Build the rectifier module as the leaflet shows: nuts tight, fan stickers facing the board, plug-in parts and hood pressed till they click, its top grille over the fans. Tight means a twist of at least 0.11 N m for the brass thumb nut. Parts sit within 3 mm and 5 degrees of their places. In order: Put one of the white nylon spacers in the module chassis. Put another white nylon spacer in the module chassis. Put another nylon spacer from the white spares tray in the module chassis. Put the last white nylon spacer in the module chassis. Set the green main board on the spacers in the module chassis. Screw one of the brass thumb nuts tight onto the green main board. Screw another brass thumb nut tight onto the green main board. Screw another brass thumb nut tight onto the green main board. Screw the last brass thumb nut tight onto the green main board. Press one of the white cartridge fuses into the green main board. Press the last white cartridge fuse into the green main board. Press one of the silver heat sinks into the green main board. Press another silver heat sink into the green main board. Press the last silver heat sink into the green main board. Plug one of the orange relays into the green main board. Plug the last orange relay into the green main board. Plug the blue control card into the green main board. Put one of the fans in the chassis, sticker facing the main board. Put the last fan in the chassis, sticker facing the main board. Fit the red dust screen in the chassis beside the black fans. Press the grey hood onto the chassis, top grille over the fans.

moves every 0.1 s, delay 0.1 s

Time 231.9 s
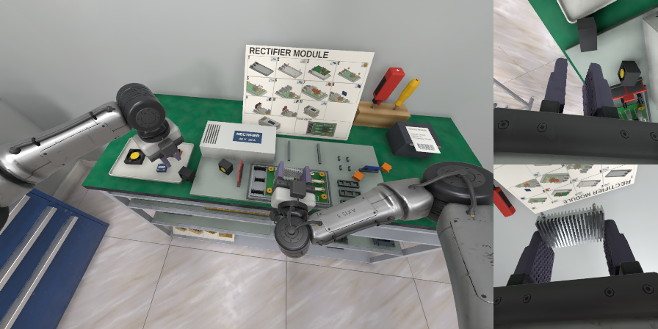C556 R529614318514501599401498514057e600595289 L446612327500600500571500571021e386571272

R500539499e506547479
R501534500e505539479
R500520500500500499500e503523487
R500507500
hold
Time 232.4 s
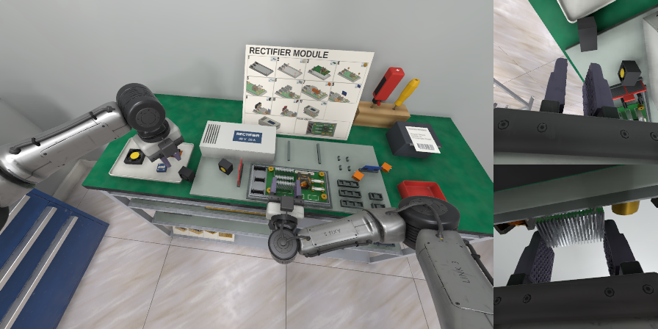C557 R528628318514500599401500514057e601611281 L446612327500600500571500571021e386571272

hold
R500503500e502504497
R500507499e502509494
R500508499501499500500e502511492
R500507499e502509493
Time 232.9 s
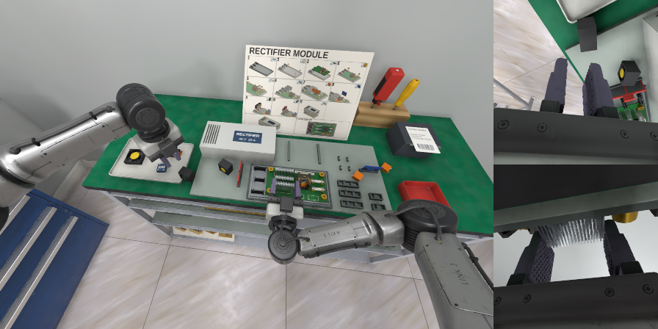C557 R528631318514500599401500514057e602615279 L446612327500600500571500571021e386571272

R500504500500500500500e500506496
Re500502499
hold
hold
R500502500
